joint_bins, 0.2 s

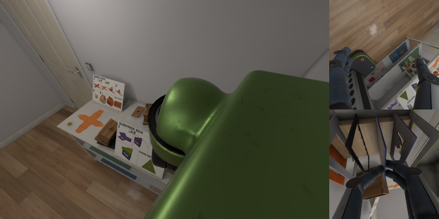R joints 82 9 85 25 -59 -168, 263 -695 978, 51 15 -85, -7 99 14, 0, tips 0 -7 145, 12 7 146, -12 7 146. L joints 72 20 72 70 -110 87, 370 591 1026, 38 -33 -86, 70 -51 50, 126, tips 0 75 145, 12 -74 147, -12 -74 147. Torso joints 808. Base. Head -67 46. Camera 64 -74 1816, 28 -64 -72, -92 -40 0

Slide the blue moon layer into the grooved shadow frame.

126 131 153 122 103 142 0 128 139 119 128 119 122 128 119 122 128 128 128 128 128 128 255 128 128 128 128 128 128 128 128 128 128 128 128 128 128 128
